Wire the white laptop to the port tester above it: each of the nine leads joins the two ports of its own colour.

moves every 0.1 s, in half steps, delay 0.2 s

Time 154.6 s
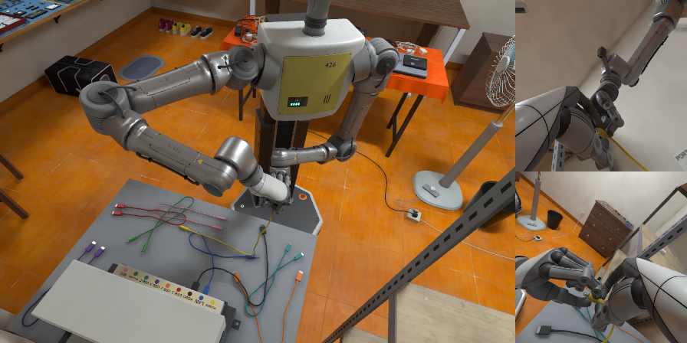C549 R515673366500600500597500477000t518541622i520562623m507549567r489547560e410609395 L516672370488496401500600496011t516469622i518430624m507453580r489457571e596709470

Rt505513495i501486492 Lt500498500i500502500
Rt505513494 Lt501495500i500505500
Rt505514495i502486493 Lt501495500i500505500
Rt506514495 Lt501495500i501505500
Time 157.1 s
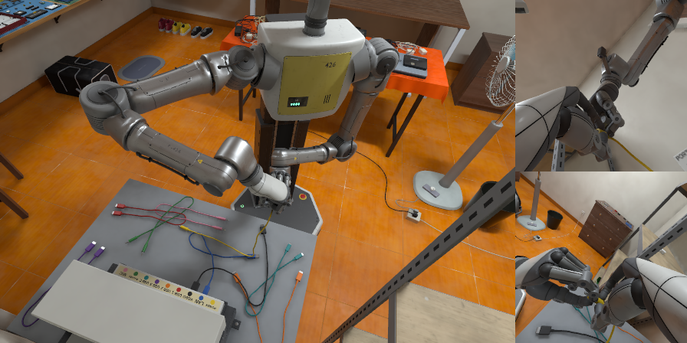C549 R515673366500600500597500477000t518540622i519564624m507549567r489547560e410609394 L516672370488496401500600496000t518460622i519439624m507451568r489454560e596709470

Rt500497500i500503500 Lt500492497i501508496
Rt499492500i499507500m500499504r500499503 Lt500492497
Ri499505500m500498507r500497506 Lt500492497
Rt499496500i499502500m500498508r500497507 Lt500492497
Rm500500507r500498507 Lt500492497
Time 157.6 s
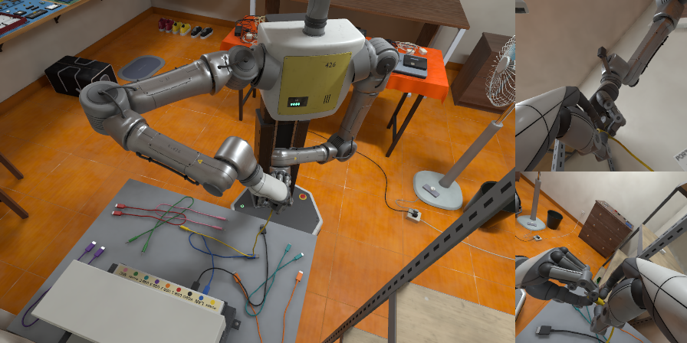C549 R515673366500600500597500477006t517536622i518568623m507549568r489547561e410609395 L516672370488496401500600496000t518460622i519439624m507451567r489454560e596709470

Rm500500505 Lt500492497
R501498503502500501500r500500503 Lt500492497
R502498501510500498500m500500502 L501498503504498500500t500492497
R504498502519498498500 L501496503507500499500t500492497
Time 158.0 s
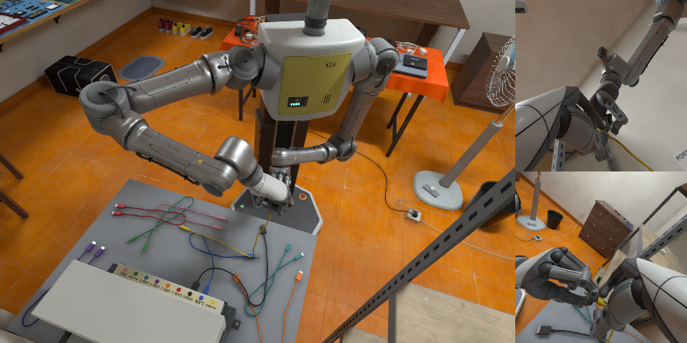C549 R515673366500600500597500477010t517532622i518570623m507547578r489543570e410609395 L516672370488496401500600496000t518460622i519439624m507451567r489454560e596709470

R502500501523498497500 L501496503504500500500t500492497
R502500501525498498500 L503498503502500501500t500492497
R503500499526498496500 Lt500492497
R504500500526498496500 Lt500492497
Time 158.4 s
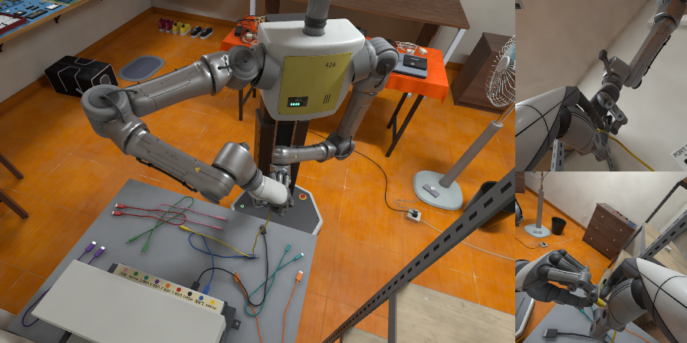C549 R515673366501599511597501478010t517532622i518570623m507547580r489543571e411612393 L516672370488499401500600499000t518460622i519439624m507451567r489454560e595709472

R502500501525498498500 Lt500492497
R502500501525498498500 Lt500492497
R502500501523498497500 Lt500492497
R504500502523498497500 Lt500492497
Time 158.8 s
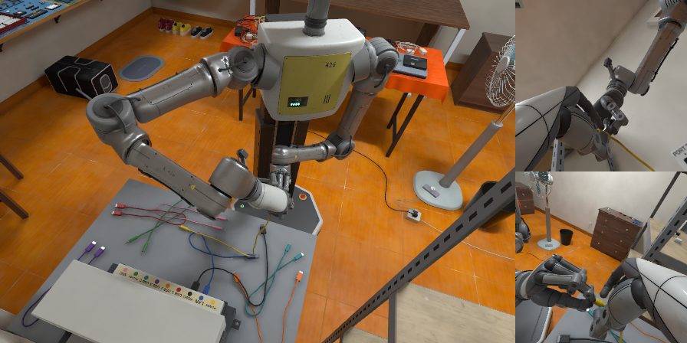C549 R515673367503596529598503479010t517532622i518570623m507547580r489543571e413616391 L516672370488500401500600500000t518460622i519439624m507451567r489454560e594709472

R503500503514500498500 Lt500492497
Lt500492497
R501498503500500500500 Lt500492497
Lt500492497
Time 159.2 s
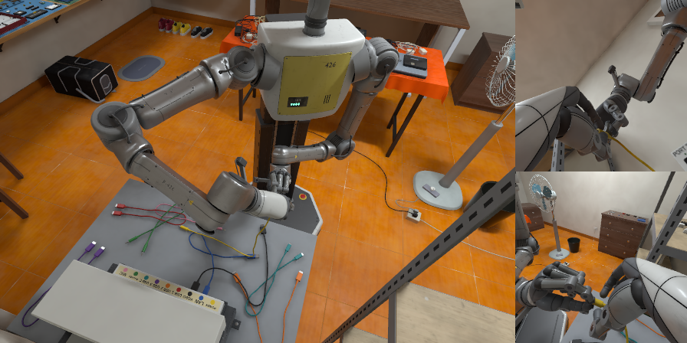C549 R516673367505590543598504481010t517532622i518570623m507547580r489543571e415620389 L516672370488500401500600500000t518460622i519439624m507451567r489454560e594709472

Lt500492497
Lt500492497
Lt500492497
R501498503502504501500t500504500i500497500 Lt500492497
R501498503506508501500t501505500i501495500 Lt500492497
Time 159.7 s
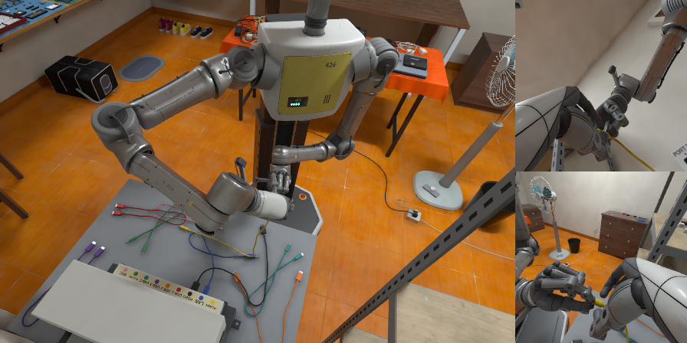C549 R516673367505590544598504481010t517532622i518570623m507547580r489543571e415620389 L516672370488500401500600500000t518460622i519439624m507451567r489454560e595709472

R499500502509512500500t501505500 Lt499492497
R499500502509514500500t501505500i501495500 Lt499492497
R500498504506512501500t501505500i500495500 Lt499492497
Rt501505500i500495500 Lt499492497
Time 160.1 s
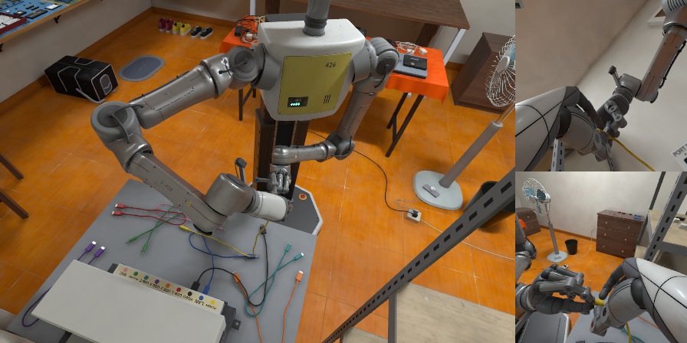C549 R515674367508588547597505475003t517537622i519565624m507547580r489543571e414620390 L516672370488500401500600500000t518460622i519439624m507451567r489454560e595709472

R501498503t500503499i500498499 Lt499492497
Rt501508497i502493496m500500498r500500498 Lt499494498i501506498
Rt501514494i502487493m500500496r500500497 Lt499494498
Rt502515493i503485492r500500497 Lt499494497i501506497
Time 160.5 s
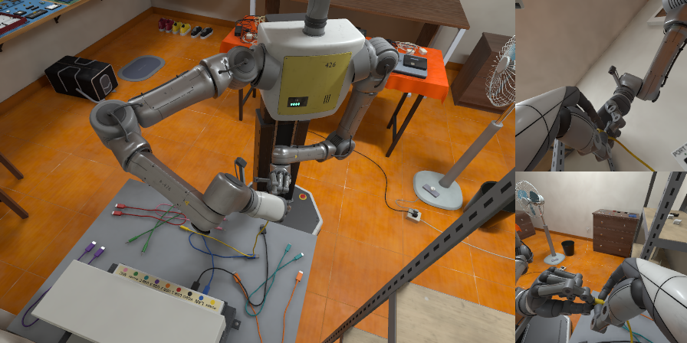C549 R515673367509587549596506471000t518539623i519563624m507547580r489543571e414620391 L516672370488500401500600500000t518460622i519439624m507451567r489454560e595709472

Rt501515493m500500497r500500497 Lt499493498
Rt501515494m500500497r500500497 Lt499493498
Rt501515494i501485492m500500497r500500497 Lt499493498i501507497
Rt501514495m500500497r500501497 Lt499493497
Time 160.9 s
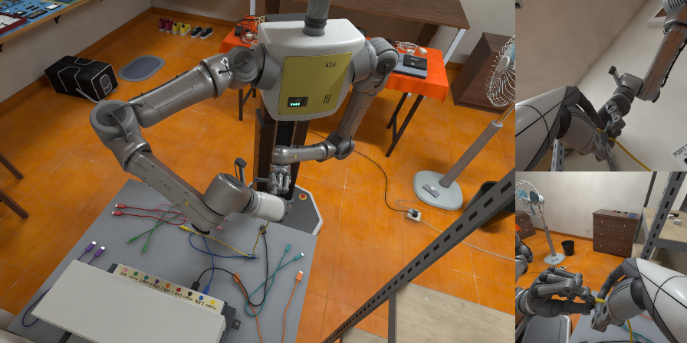C549 R515674367509587549596506471000t518541621i521562623m507547575r489543567e414620391 L516672370488500401500600500000t518460622i519439624m507451567r489454560e594709472

Rt501514494m500500497r500501497 Lt499493497
Rt501515494m500500497r500501497 Lt499492497i502509496
Rt501515494m500500497 Lt499494498i501507497
Rt501515494m500501498r500501498 Lt500498499i501502499
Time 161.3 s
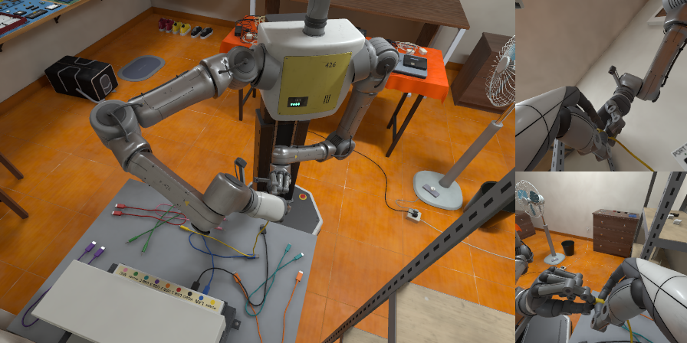C549 R515674367509587549596506471000t518541622i519562623m507547571r489544563e414620391 L516672370488500401500600500000t518460622i519439624m507451567r489454560e594709472

Rt501515494m500501498 Lt500501500i500499500
Rt501515494m500501499r500502499
Rt501515494 Lt500501500i500499500
Rt501515494 Lt500501500
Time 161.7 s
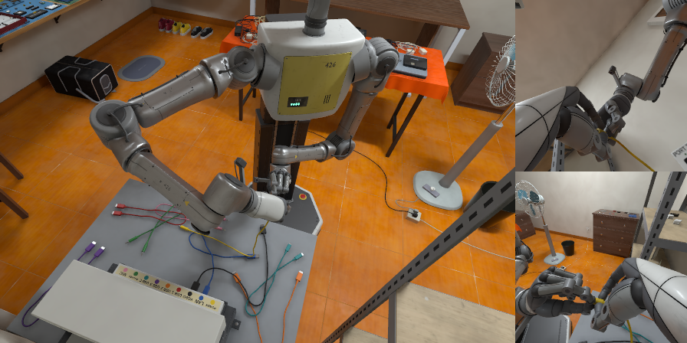C549 R515674367509587549596506471000t518541622i519562623m507548568r489546561e414620391 L516672370488500401500600500000t518461622i519438624m507451567r489454560e594709472

Rt501515494 Lt499503500i499497500
Rt501515494 Lt499506500i498493499m500501504r500501503
Rt501515494 Lt499509500i499491499m500502507r500502506
Rt501515494 Lt499508500i499492500m500502508r500502508
Rt501515494 Lm500500507r500501506
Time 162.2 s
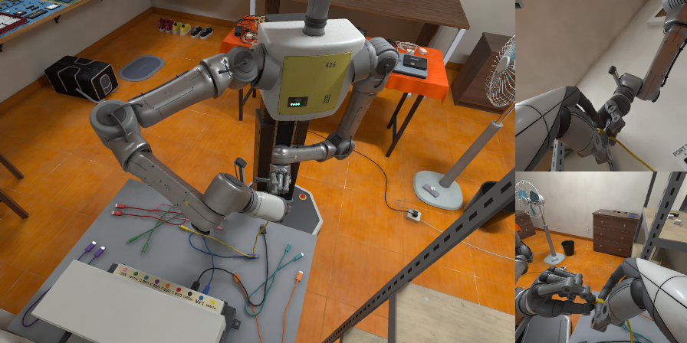C549 R515673367509587549596506471000t518541622i519562623m507548568r489547560e414620391 L516672370488500401500600500005t517464622i518434624m507452569r489454561e595709472

Rt501515494 Lm500500505r500501505
Rt501515494 Lt500501500
Rt501515494 Lm500500502
Rt501515494
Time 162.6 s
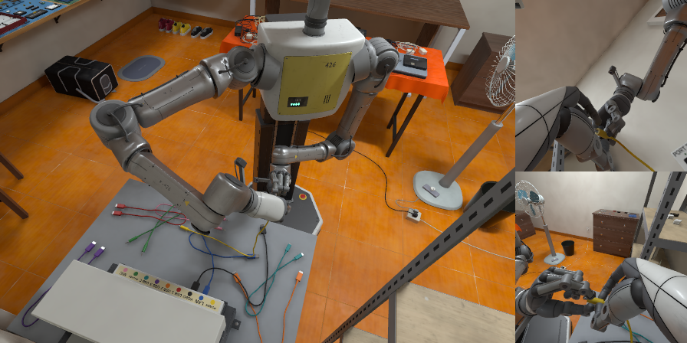C549 R515673367509587549596506472000t518541622i519562623m507548568r489547560e414620391 L516672370488500401500600500016t516472622i517426624m507453578r489456569e595709472

Rt501515494 L502498510
Rt501515494 L502498519
Rt501515494 L506498536
R501498503500498500500t501514494 L508498550
R499502497498488499500t501514494 L508498563
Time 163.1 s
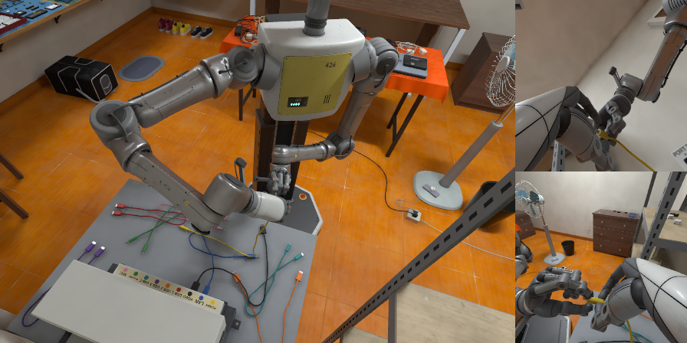C549 R515674367509587549596506471000t518541622i519562623m507548568r489547560e414620391 L516672371488500401500600500016t516472622i517426624m507453580r489457571e595709473

R493510490499474497500t501515494 L508498563498502499500e524500535
R487520481497454497500t501514494 L502498534495512496500e536502499
R482528476497438497500t501514495 L493496497493526492500e550500457
R480532471497428497500t501514495 L485492471489542486500e572496414
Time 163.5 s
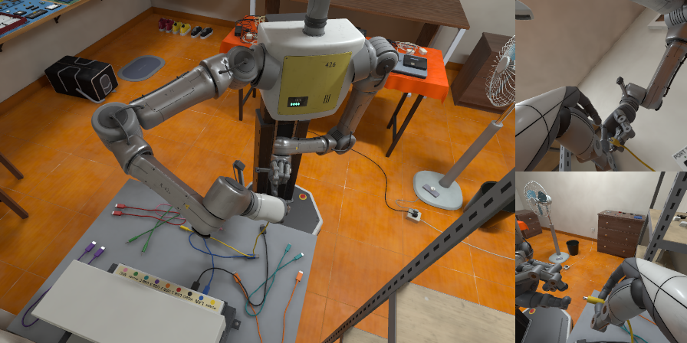C549 R514674366506587549598505480000t518541622i519562623m507548568r489547560e415622389 L517672383488500401500600500016t516472622i517426624m507453580r489457571e598710482

R478532470499426497500t501514495 L483486461488556479500e595484383
R478532472499424497500t501515494 L478482466490568469500e611470364
R477532474497426497500t501515494 L478476477492572461500
R477530478500430496500t501515494 L479468493496568456500
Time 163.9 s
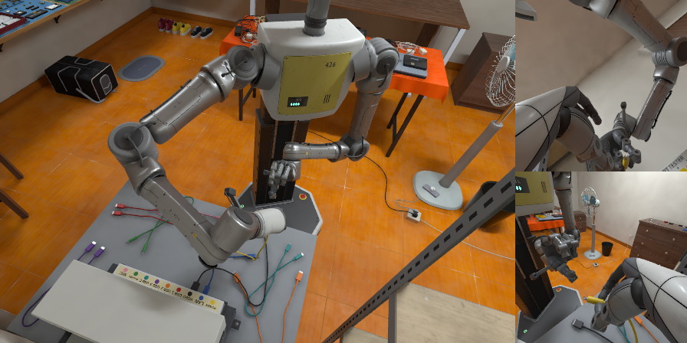C549 R509681360486588546596501526000t518541622i519562623m507548568r489547560e427629379 L513671379462496408509599492016t516472622i517426624m507453580r489457571e612709468

R479526479500434496500t500515494 L481460507498562455500
R478524481499438497500t500515494 L487450518500554452500e473504492
R479524484499440497500t500515494e558484465 L502444521504546449500e462500476
R480524482501440498500t500515494e557466462 L513438515506538443500e499466411
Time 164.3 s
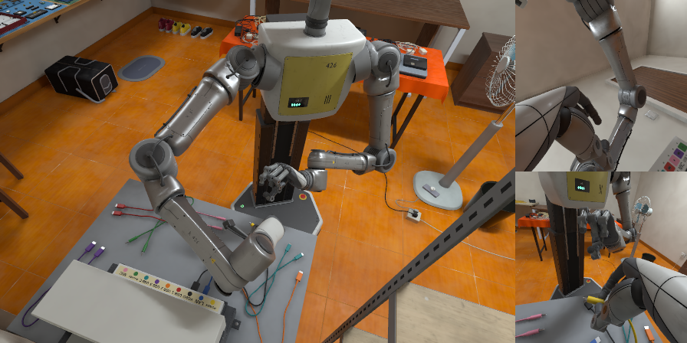C549 R503688354470589535572498569000t518541622i519562623m507548568r489547560e440633370 L507666377425510435530593479016t516472622i517426624m507453580r489457571e627702448

R480528477501434498500t500514494e561456462 L532418512508530435500e533424350
R477532474503430499500t500514494e565454464 L552396511509522427500
R474532475503426497500t500514494e566448466 L571382504508510429500
R471530476503426497500t500514495e563444472 L584378494508500435500
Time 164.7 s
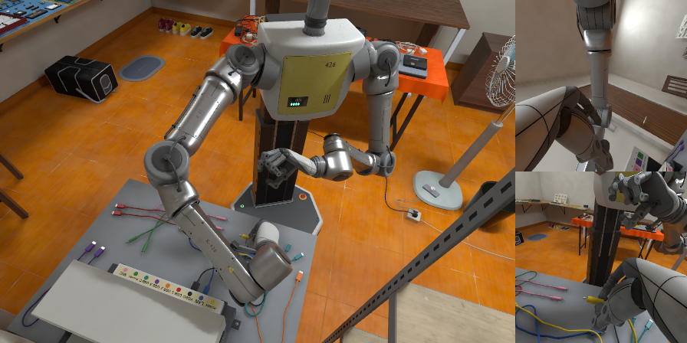C549 R498694349460590520536495593000t518541622i519562623m507548568r489547560e450627364 L508654382420544458558576469017t516472622i517426624m507453580r489457571e625696434

R469528477503424497500t500514495e557458477 L597376485505492441500
R469530477503424499500t500514495e544474485 L605376482503488446500
R469532477504424500500t500515494e530488492 L598378501500482452500
R470532475504426500500t500515494 L585380526498478455500
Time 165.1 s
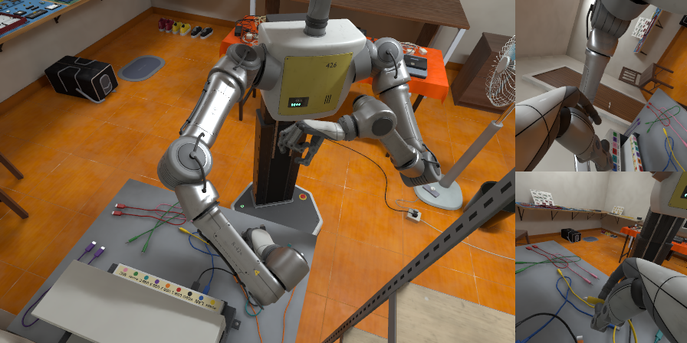C549 R492701342457590501485492598000t518541622i519562623m507548568r489547560e462617358 L526631380449577463586543471017t516472622i517426624m507453580r489457571e637660399

R469532477504426500500t500515494 L574382545497474459500
R467532476504426502500t500515494 L572388549495472463500
R469532472504428502500t500514494 L582400529494472469500
R470532469504432502500t500514494 L591414498494474475500e543394535
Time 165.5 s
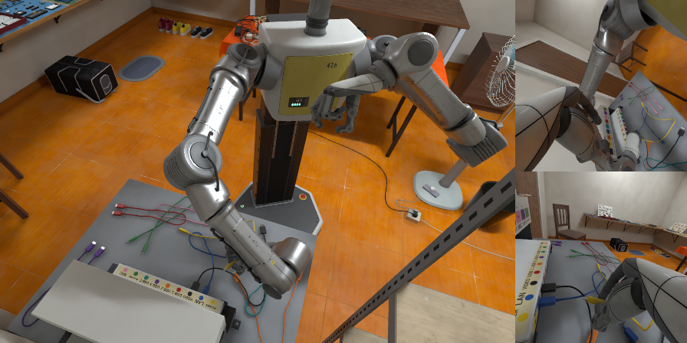C549 R486708336462591483437488577000t518541622i519562623m507548568r489547560e466615357 L546607383482588456598513485017t516472622i517426624m507453580r489457571e647618389

R476528465502454501500t500514495 L593436466497480483500e543450535
R482520463499478502500t500514495 L584458451499486488500
R490510473t500514495 L553480461501492494500
R497502492498498499500t500515494 L520494485
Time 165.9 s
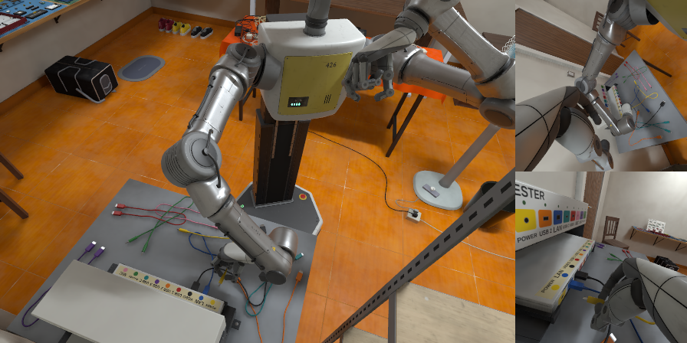C549 R480715329472591471410486542000t518541622i519562623m507548568r489547560e466613357 L564589384506586450600495503017t516472622i517426624m507453580r489457571e655594395

Rt500515494
Rt500515494
R501498503500500500500t500514494
Rt500514494
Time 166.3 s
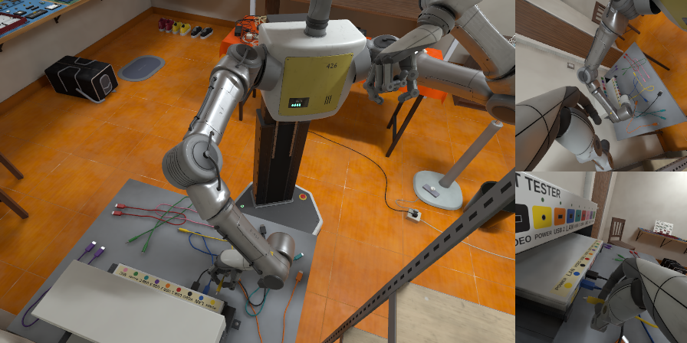C549 R478716325472591469409486539000t518541622i519562623m507548568r489547560e465614357 L571587378510586451599492507017t516472622i517426624m507453580r489457571e659593397

Rt500514495 L501502498
Rt500514495
Rt500514495
Rt500515494 L498498504
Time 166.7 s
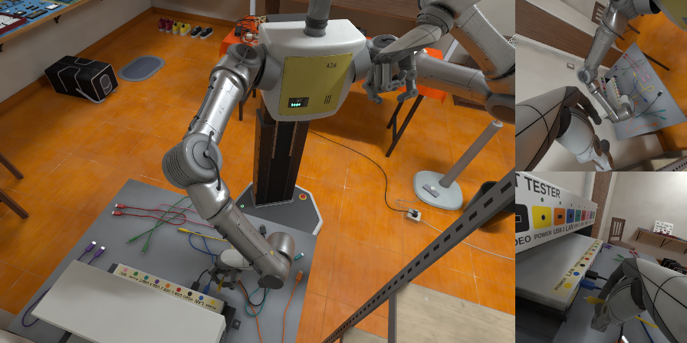C549 R479716325472591470409486539000t518541622i519562623m507548568r489547560e466614357 L571587378510586451599492507017t516472622i517426624m507453580r489457571e659593397

Rt500515494
Rt500515494i503485492
R500498496497500501500t500514494
R498498486495504502500t500514495
